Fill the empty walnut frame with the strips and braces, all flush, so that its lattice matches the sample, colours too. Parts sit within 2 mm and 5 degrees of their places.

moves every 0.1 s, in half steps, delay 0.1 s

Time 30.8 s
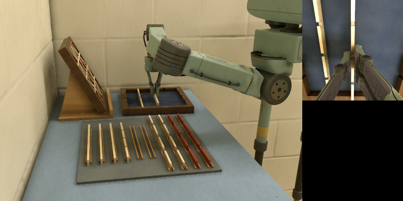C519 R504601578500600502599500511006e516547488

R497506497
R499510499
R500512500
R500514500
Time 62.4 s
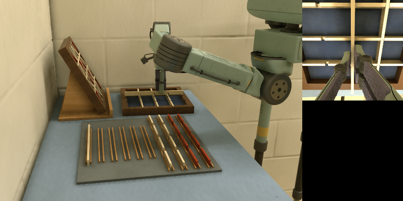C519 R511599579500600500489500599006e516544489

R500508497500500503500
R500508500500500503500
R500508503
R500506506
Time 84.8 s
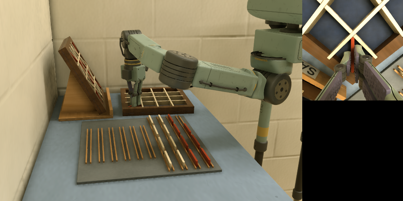C519 R484604553503600497578496438005e519553473

R500502500500500500503
hold
hold
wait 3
R500490500
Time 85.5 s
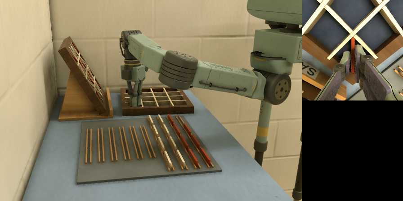C519 R484605553503600497578496438008e519553473

R501480499500498500510
R507464490499494501500
R514456480499486501500
R526458466500476500500
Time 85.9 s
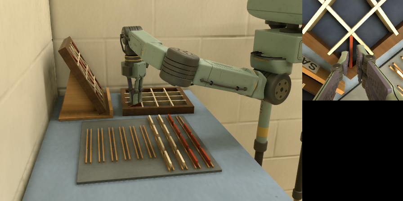C519 R486598551502600497581496442018e521549472

R533468454501468501500
R536478448501466501500
R537484447499464501500
R539492448500464500500
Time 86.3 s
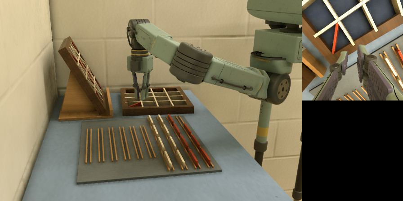C519 R493593541501600498593498463018e529545461

R537498449500464500500
R539502448500464500500
R537506449500464500500
R539510448501464501500
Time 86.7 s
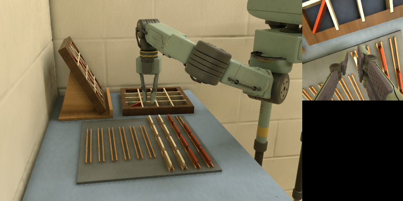C519 R501593531501600499599499488018e539543451

R539514448501464501500
R534520455500468500500
R526524466500476500500
R517524475500482500500
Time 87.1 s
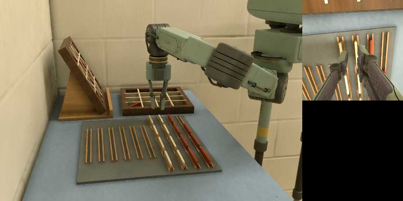C519 R508597521500600500599500510018e549544442

R511522483500488500500
R506518492
R503512497
hold
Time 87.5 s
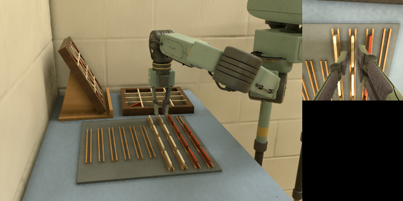C519 R509601519500600500599500516018e552545439

hold
hold
R500510500
R500520500
R500522500
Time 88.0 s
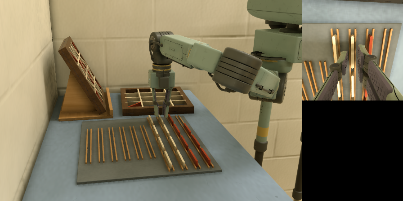C519 R509603519500600500599500516018e551546439

R500516500500500500482
R500510500
R500506500
hold
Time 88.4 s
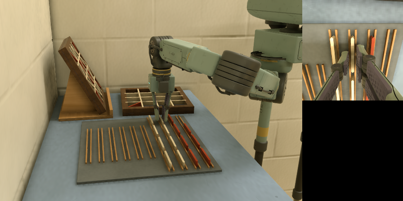C519 R509605519500600500599500516007e551547439

hold
hold
hold
R500492500
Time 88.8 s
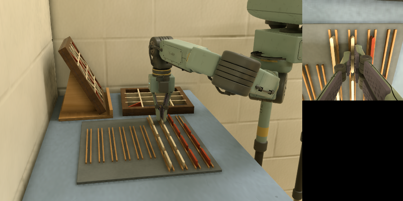C519 R509605519500600500599500516005e551547439

R499480501500498500500
R496462507500496500500
R491450517500494500500
R480444539500484500500
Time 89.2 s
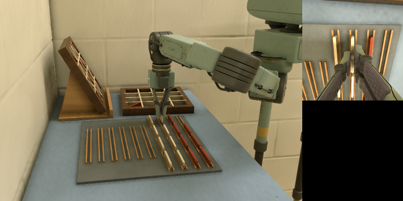C519 R508599521500600500598500518005e551543441

R467446560500474500500e446476553
R460458576500468500500e429492564
R458474577500466500500e434490567
R457486579500464500500e437494570
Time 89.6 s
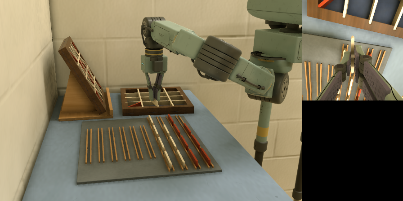C519 R501590535501600499592500538005e538539454

R457492579501466501500e437508570
R455500580501466501500e443506573
R457506579500466503500e455494574
R457512579500464503500
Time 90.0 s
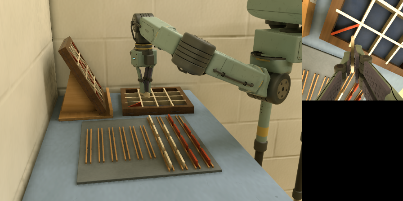C519 R492589551501600499580500560005e526539469

R457520579501466501500
R463526567501470501500
R471530553501476501500
R481530535500486503500
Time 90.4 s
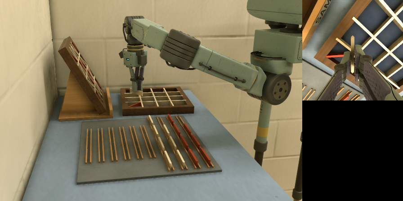C519 R484594565501600499565500576005e520540483

R488528520501492501500
R494520508
R499510501
hold
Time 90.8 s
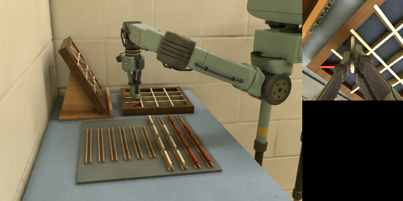C519 R483598568500600500562500578005e518542485

R500502500
hold
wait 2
R499506499
R497510500501500499500
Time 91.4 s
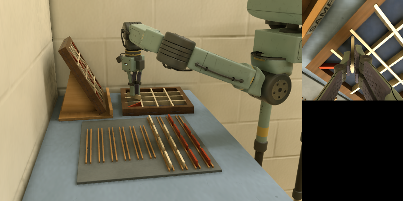C519 R483599568500600500562500578005e518542485

R497512500
R499510501
R501508499
R501508499
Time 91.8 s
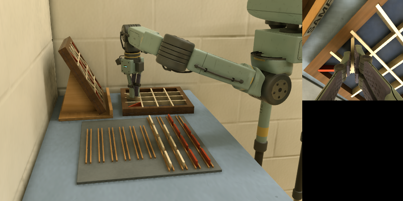C519 R483601568501600500562499578005e518543485

R501510499
R500516500
R500518500
R500516500
